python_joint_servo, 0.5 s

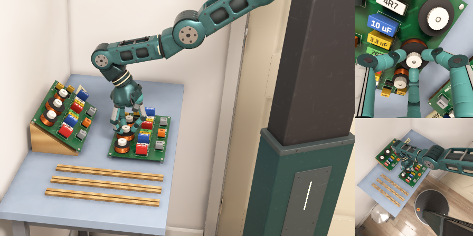R joints -65 44 29 3 -113 4, 259 394 52, 0 0 -100, 49 87 0, 29, tips 0 -23 152, 20 12 152, -20 11 152. Torso joints 830. Base. Camera -1089 795 949, 79 -33 -52, -35 -93 7
arm.servo_j([-1.131, 0.764, 0.514, 0.052, -1.972, 0.070])
arm.gripper.move(0.029)
arm.move_thumb(0.000, -0.023, 0.152)
arm.move_index(0.020, 0.012, 0.152)
arm.move_middle(-0.020, 0.011, 0.152)
torso.move(0.830)
base.move(0.000, 0.000, 0.000)

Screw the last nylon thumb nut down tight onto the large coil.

arm.servo_j([-1.273, 0.584, 0.867, -0.555, -1.880, -0.961])
arm.gripper.move(0.030)
arm.move_index(0.021, 0.011, 0.152)
arm.move_middle(-0.021, 0.011, 0.152)
